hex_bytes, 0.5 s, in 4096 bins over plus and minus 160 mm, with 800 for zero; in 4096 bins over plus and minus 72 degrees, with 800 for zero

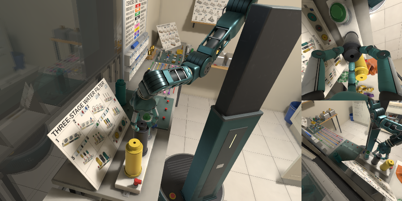R 6 497 550, 1 100 -1, 48 -1 -88, 48, tips 0 -32 152, 28 16 152, -28 16 152. Base. Camera 697, 5 56 82, 100 -9 0

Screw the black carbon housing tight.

8127FD80480980B16EB5480082B8007CF7DD7FF8337E37FF800800800
